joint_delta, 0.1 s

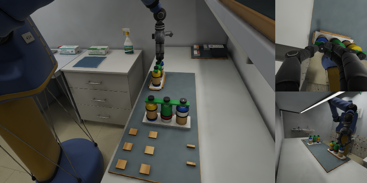R joints 115 -2 -131 80 -53 31 -82, 846 125 168, -1 0 -100, -25 -97 0, 16, tips 0 -20 176, 15 18 177, -15 20 178. Torso joints 703. Camera 560 -896 600, 9 82 -56, 98 -16 -8

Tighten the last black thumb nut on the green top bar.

R474514548488437472736485t500521490i500485494m500481492
